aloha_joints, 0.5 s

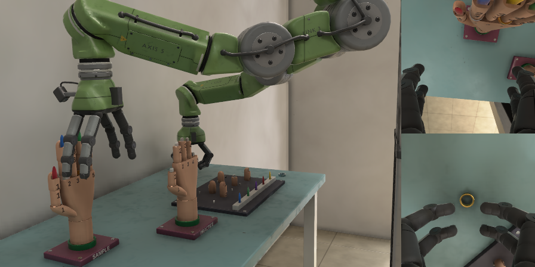R joints 9 9 44 29 150 98 -74, 553 -276 825, 0 0 -100, -82 -57 0, 32, tips 18 -24 131, 18 24 130, -18 24 131, -18 -24 131. L joints 27 -24 87 45 127 139 -171, 437 381 1011, 0 0 -100, 0 -100 0, 126, tips 18 74 147, 18 -74 147, -18 -74 147, -18 74 147. Torso joints 812. Base. Camera -38 1029 1185, 39 -91 -16, -92 -39 -3
[0.477, -0.419, 1.524, 0.789, 2.213, 2.427, -2.977, 1.00, 0.018, 0.074, 0.147, 0.018, -0.074, 0.147, -0.018, -0.074, 0.147, -0.018, 0.074, 0.147, 0.165, 0.151, 0.770, 0.502, 2.619, 1.709, -1.293, 0.26, 0.018, -0.024, 0.131, 0.018, 0.024, 0.130, -0.018, 0.024, 0.131, -0.018, -0.024, 0.131, 0.812, 0.000, 0.000, 0.000]

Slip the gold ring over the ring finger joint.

[0.477, -0.419, 1.524, 0.788, 2.213, 2.427, -2.977, 1.00, 0.018, 0.074, 0.147, 0.018, -0.074, 0.147, -0.018, -0.074, 0.147, -0.018, 0.074, 0.147, 0.160, 0.191, 0.705, 0.485, 2.642, 1.653, -1.264, 0.26, 0.018, -0.024, 0.131, 0.018, 0.024, 0.130, -0.018, 0.025, 0.131, -0.018, -0.024, 0.130, 0.812, 0.000, 0.000, 0.000]
